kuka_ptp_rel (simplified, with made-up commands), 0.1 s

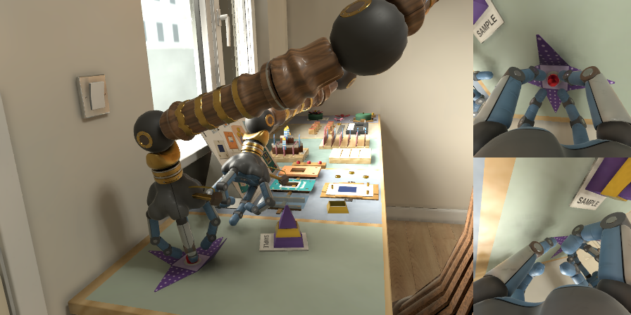R joints 9 40 -82 71 50 -45 -16, 640 258 36, 17 57 -80, 24 76 60, 14, tips 0 0 178, 34 0 132, 0 34 132, -34 0 132. L joints 57 58 -94 63 75 -74 -54, 694 426 39, -7 -22 -97, -47 87 -16, 41, tips 0 31 179, 31 0 179, 0 -30 179, -30 0 179. Torso joints 484. Base. Camera 355 1177 444, 27 -93 -25, -96 -26 -7

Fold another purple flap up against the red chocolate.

R: PTP_REL {A1 -1.10, A2 0.25, A3 0.36, A4 -1.12, A5 0.09, A6 0.40, A7 0.05}
R: GRIP(14.5)
L: PTP_REL {A1 -1.30, A2 -0.49, A3 1.67, A4 -3.90, A5 2.48, A6 -0.67, A7 -3.55}
L: GRIP(41.2)
